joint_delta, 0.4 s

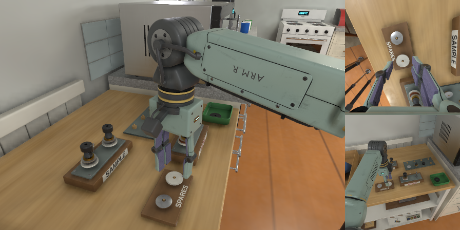R joints -72 104 81 95 75 98 -97, 703 198 60, 0 0 -100, 95 -31 0, 46. Torso joints 599. Camera 620 544 369, 22 -85 -48, -97 -26 1

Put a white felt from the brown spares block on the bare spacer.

R498490511510511488497500
